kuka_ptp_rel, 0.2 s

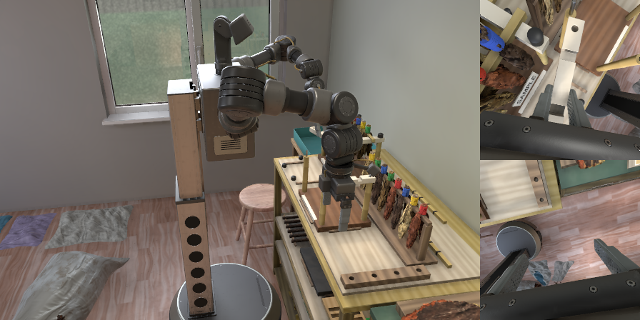R joints 19 123 -28 119 -69 24 110, 269 -599 335, 0 0 -100, 0 -100 0, 110. L joints 105 33 -107 118 -54 2 -77, 489 121 241, 11 -36 -93, -95 -30 0, 25. Torso joints 798. Camera -79 -1394 931, 11 88 -46, 99 -14 -3

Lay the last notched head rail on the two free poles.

R: PTP_REL {A1 -0.12, A2 -0.08, A3 0.10, A4 0.05, A5 0.01, A6 -0.09, A7 0.12}
L: PTP_REL {A1 2.92, A2 -6.90, A3 1.71, A4 4.51, A5 -3.90, A6 -6.77, A7 27.10}
L: GRIP(0.0)
